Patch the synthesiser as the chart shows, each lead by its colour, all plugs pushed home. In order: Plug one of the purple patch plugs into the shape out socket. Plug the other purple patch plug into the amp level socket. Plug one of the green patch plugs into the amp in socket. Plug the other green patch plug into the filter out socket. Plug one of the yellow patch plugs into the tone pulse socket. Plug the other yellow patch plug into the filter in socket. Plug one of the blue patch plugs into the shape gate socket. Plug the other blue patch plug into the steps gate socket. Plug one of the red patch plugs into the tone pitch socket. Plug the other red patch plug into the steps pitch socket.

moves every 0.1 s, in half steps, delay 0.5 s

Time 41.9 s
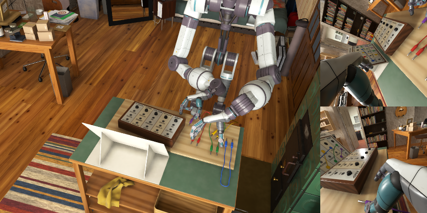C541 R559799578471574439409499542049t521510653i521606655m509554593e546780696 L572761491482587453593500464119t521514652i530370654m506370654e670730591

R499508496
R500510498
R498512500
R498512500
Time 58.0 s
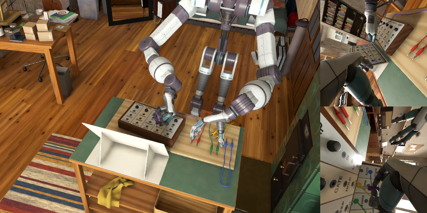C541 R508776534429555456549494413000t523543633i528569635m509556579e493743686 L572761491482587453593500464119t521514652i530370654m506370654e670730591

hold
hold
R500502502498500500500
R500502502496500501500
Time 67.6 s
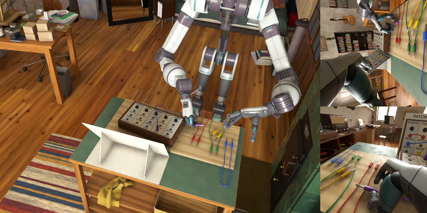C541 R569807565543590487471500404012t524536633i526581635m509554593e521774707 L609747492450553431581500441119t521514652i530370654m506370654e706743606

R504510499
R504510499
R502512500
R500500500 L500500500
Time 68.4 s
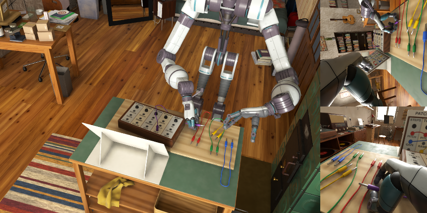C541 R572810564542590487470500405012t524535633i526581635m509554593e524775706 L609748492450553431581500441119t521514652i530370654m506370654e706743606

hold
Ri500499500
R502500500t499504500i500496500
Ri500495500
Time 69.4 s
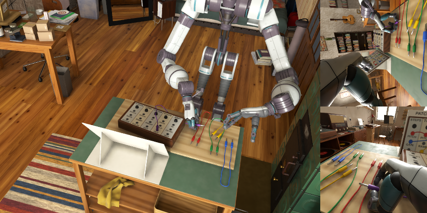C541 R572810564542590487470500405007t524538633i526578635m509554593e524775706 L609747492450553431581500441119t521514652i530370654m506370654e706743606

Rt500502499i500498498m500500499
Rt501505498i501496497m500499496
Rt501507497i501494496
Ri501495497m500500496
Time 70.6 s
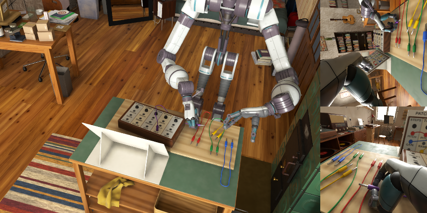C541 R572810564542590487470500405000t524541633i527570636m509554586e524775706 L609747492450553431581500441119t521514652i530370654m506370654e706743606

R493438495500500502500t501510496
R482418487504498513500m500501498
R470404479509496527500t502510496i502491496
R460404470511492541500t502512494i502489494
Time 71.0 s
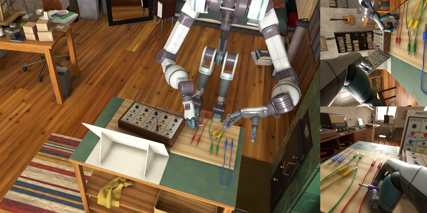C541 R572809564543590487470500405001t524541633i527570635m509555582e524775706 L609748492450553431581500441119t521514652i530370654m506370654e706743606

R454422467515490550500t503514494i502487493
R452438468515490554500t503516492i502485491
R454448467513490555500t503518491i502483490e473430413
R454460467512490557500t503520490i503482489e479432422
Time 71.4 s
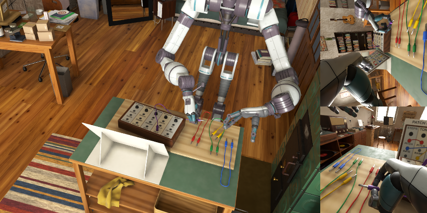C541 R570797563539591488470500405000t524542633i528570635m509556580e522773702 L609747492450553431581500441119t521514652i530370654m506370654e706743606

R452466468512490557500e486436431
R452474468511492555500e492444441
R452482468509492555500m500500499e493448448
R454490469507490556500
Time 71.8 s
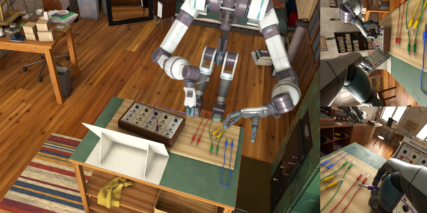C541 R559780557508600498476500403000t524543633i528569635m509556579e515760683 L609748492450553431581500441119t521514652i530370654m506370654e706743606

R452490470505490556500
R451498472505490554500
R451506472505490552500t504518491i503484491
R453514475502492546500t504520489i503482489
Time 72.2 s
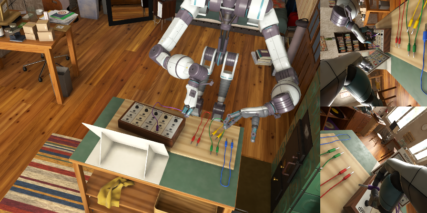C541 R547773550468595506483500401000t524543633i528569635m509556579e511747669 L609747492450553431581500441119t521514652i530370654m506370654e706743606

R456520481500492536500
R463524486500494524500
R472524492t504519490i503483490e494496501
R488516498t504515492i502486492m500500499
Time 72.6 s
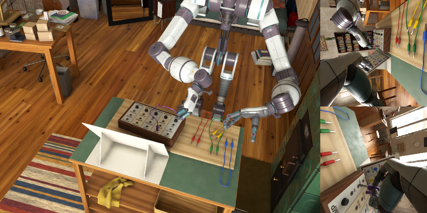C541 R535770544433574507490500400000t524543633i528569635m509556578e510738661 L609748492450553431581500441119t521514652i530370654m506370654e706743606

R496506501500500500500t503511495i501490495m500500498
R500502500t502509496i501492496m500500499
R500502500
Rm500500501
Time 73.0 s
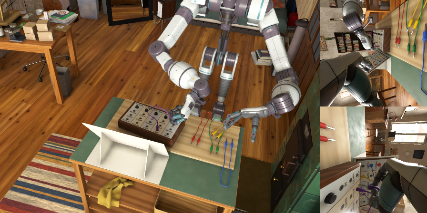C541 R525773540415553504495500400000t524543633i528569635m509556578e510736659 L609748492450553431581500441119t521514652i530370654m506370654e706743606

hold
R504508497492500501500
R507518495484500501500
R508526497484500501500t502510495i502491495m500500501
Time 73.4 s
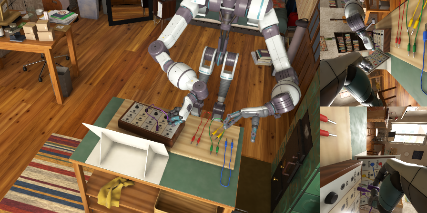C541 R523775539415552504495500400000t525543633i527569636m509556577e510735659 L609747492450553431581500441119t521514652i530370654m506370654e706743606

R504524497i502492496
R500516498496500501500
Rt502509496
hold
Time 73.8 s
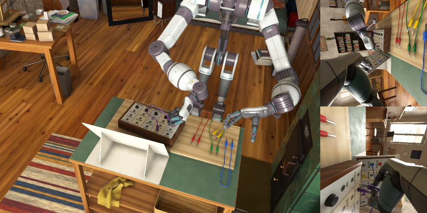C541 R523776539414552502495496400000t525543633i527570636m509556578e510736659 L609747492450553431581500441119t521514652i530370654m506370654e706743606

hold
hold
hold
R500502500
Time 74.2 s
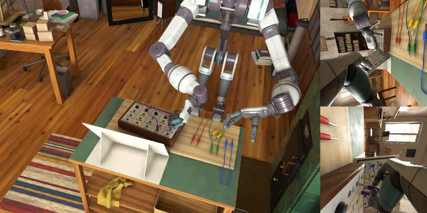C541 R524780538414552500495490401000t525543633i528570636m509556579e511739661 L609747492450553431581500441119t521514652i530370654m506370654e706743606

hold
R498504500498502498500
R498504500
R500504502498500500500
R502504500
R500504500
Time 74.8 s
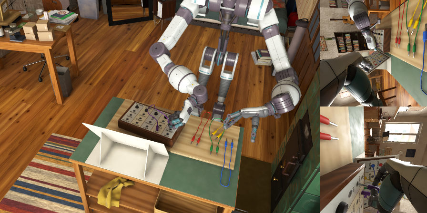C541 R524781538414552499495490401000t525543633i528570636m509556579e511739661 L609748492450553431581500441119t521514652i530370654m506370654e706743606

R500504500
R500504500
R500506500
R500504500
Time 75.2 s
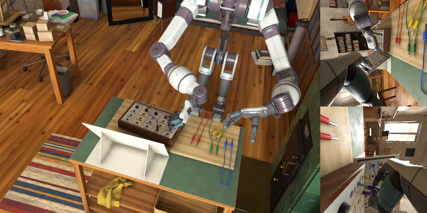C541 R524781538414552499494489401000t525543633i528570636m509556579e511740661 L609748492450553431581500441119t521514652i530370654m506370654e706743606

hold
R500502500
hold
R500500500
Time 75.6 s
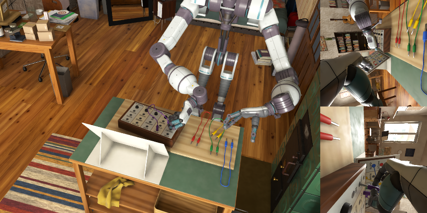C541 R524782538414552499494489401000t525543633i528570636m509556579e512740662 L609748492450553431581500441119t521514652i530370654m506370654e706743606

Rt502510495i501490495
hold
hold
hold
hold
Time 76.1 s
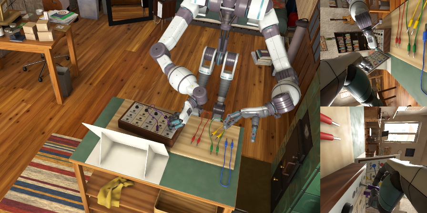C541 R524783538414552499494489401000t525543633i528570636m509556579e512740662 L609748492450553431581500441119t521514652i530370654m506370654e706743606

R504500499502500500500t502509496i501492496
R508502499504500499500
R510502498
R512502498
R512504500t502510495i502491495
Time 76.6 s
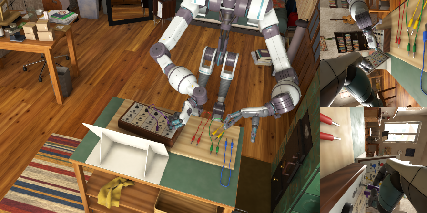C541 R524783538414552499494489401000t525542633i527570636m509556579e512741662 L609748492450553431581500441119t521514652i530370654m506370654e706743606

R512504500t502512495i502490494
R508506499
R502508500t502512494i502489494
R498508500t503514493i503487493
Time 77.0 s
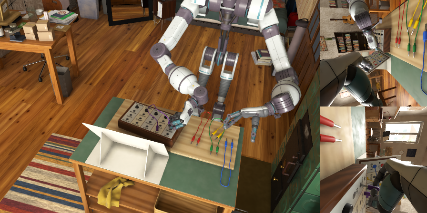C541 R525783538415552500494491401000t525542633i527570636m509556579e513740661 L609747492450553431581500441119t521514652i530370654m506370654e706743606

Rt503516491i503485491
Rt504518491i503483490
Rt504520490i502481488
R500504500
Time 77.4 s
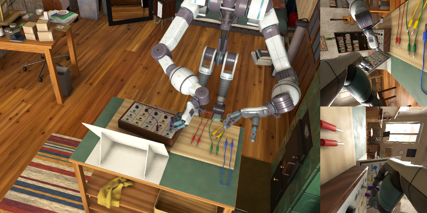C541 R527784538415552500494491401000t524543633i527570636m509556579e514741660 L609747492450553431581500441119t521514652i530370654m506370654e706743606

Rt505520489
hold
Rt503519490
R498508498
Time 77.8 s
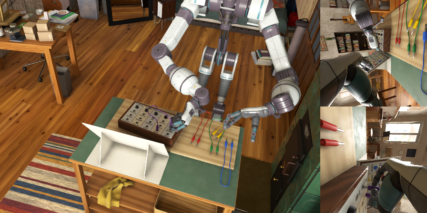C541 R527784538415552500494490401000t524543633i529570636m509556579e514741660 L609748492450553431581500441119t521514652i530370654m506370654e706743606

R498516498
R498522500
R498522500
R498522500
R496526501
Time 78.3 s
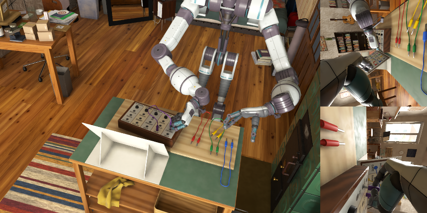C541 R527784538415552500494491401000t524543633i527570636m509556579e514742660 L609747492450553431581500441119t521514652i530370654m506370654e706743606

R496530501
R496530499
hold
hold
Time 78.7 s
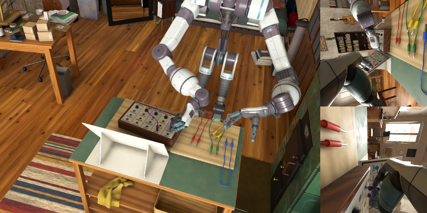C541 R528786538415552500494490401000t522543633i527570636m509556579e515742661 L609747492450553431581500441119t521514652i530370654m506370654e706743606

hold
hold
R496508499t504515493i503485491
R496502501t501505498i501495497
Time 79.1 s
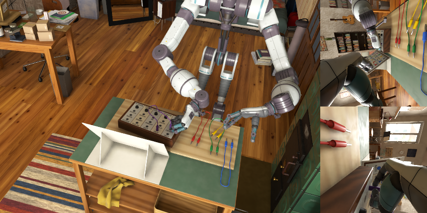C541 R528789538415552500494490401000t522543632i527570636m509556579e516744661 L609748492450553431581500441119t521514652i530370654m506370654e706743606

R496502499t500499500i499500500
R500498500i498501500
R512480500t500499500i499501500
R529462501500500500500t500499500i499501500
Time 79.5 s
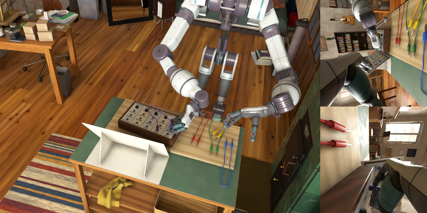C541 R528790538415552500494490401000t521543632i527570636m509556579e516744661 L609748493450553431581500441119t521514652i530370654m506370654e706743606

R549444500500500490500t500497500i499503500
R563440502503500479500t501494500i499509499m500499505e509486482
R565444499504498465500t502491501i499511499m500500507
R560454496506498454500t502489501i499511499m500500507
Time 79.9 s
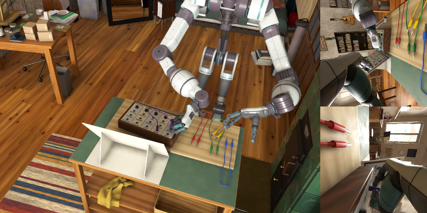C541 R528789538415552500494491401001t521542633i527571636m509556579e516744661 L609748492450553431581500441119t521514652i530370654m506370654e706743606

R556462497507498448500t502489501i499510500m500500507
R554464495507498448500t500489505i498510501m500499506
R548468496505498455500t497489510i497511506m500499505
R538476498504498463500t497494507m500499503
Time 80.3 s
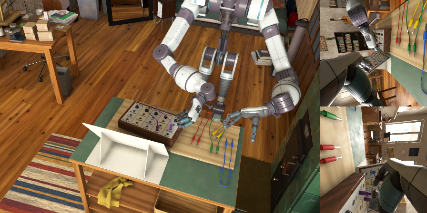C541 R539777538421561500494492401008t522538632i526577635m509555581e517742658 L609747492450553431581500441119t521514652i530370654m506370654e706743606

R522488500502498477500t499498503i499504504
Rt501501498
hold
Rt501500499
